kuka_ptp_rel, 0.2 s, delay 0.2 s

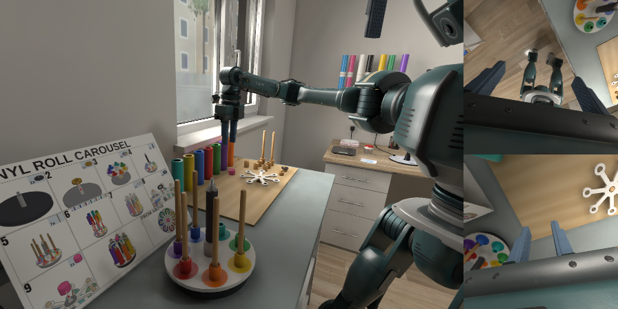R joints 91 73 -81 94 -89 100 -106, 442 -434 233, 1 0 -100, -80 -59 -1, 34. L joints 152 21 -121 80 -35 101 -132, 401 114 503, 0 0 -100, 0 -100 0, 110. Torso joints 427. Base. Camera 699 343 426, -31 -91 -29, -95 32 4

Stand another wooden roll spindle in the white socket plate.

R: PTP_REL {A1 -0.97, A2 7.09, A3 0.60, A4 1.12, A5 0.18, A6 -0.65, A7 -0.32}
